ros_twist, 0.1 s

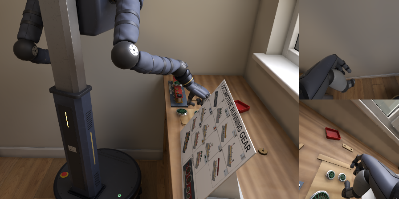R 110 -545 826, 1 -3 -100, 16 -99 4, 25, tips 16 19 107, 17 75 108, 6 44 74, -10 40 66, -22 39 59. L 203 317 749, 0 0 -100, -70 -72 0, 10, tips 15 -29 124, 15 -64 126, 6 -44 74, -10 -40 66, -22 -39 59. Base. Camera -894 -719 1418, 80 34 -49, 40 -92 1

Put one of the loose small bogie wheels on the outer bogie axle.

right_twist: {linear: {x: -0.003, y: 0.004, z: -0.080}, angular: {x: 0.00, y: 0.00, z: 0.00}}
right_gripper: {position: 0.025}
right_thumb: {thumb_x: 0.000, thumb_y: 0.000, thumb_z: 0.000}
right_index: {index_x: 0.000, index_y: 0.000, index_z: 0.000}
right_middle: {middle_x: 0.000, middle_y: 0.000, middle_z: 0.000}
right_ring: {ring_x: 0.000, ring_y: 0.000, ring_z: 0.000}
right_little: {little_x: 0.000, little_y: 0.000, little_z: 0.000}
left_twist: {linear: {x: 0.000, y: 0.000, z: 0.000}, angular: {x: 0.00, y: 0.00, z: 0.00}}
left_gripper: {position: 0.010}
left_thumb: {thumb_x: 0.000, thumb_y: 0.000, thumb_z: 0.000}
left_index: {index_x: 0.000, index_y: 0.000, index_z: 0.000}
left_middle: {middle_x: 0.000, middle_y: 0.000, middle_z: 0.000}
left_ring: {ring_x: 0.000, ring_y: 0.000, ring_z: 0.000}
left_little: {little_x: 0.000, little_y: 0.000, little_z: 0.000}
cmd_vel: {linear: {x: 0.000, y: 0.000}, angular: {z: 0.00}}
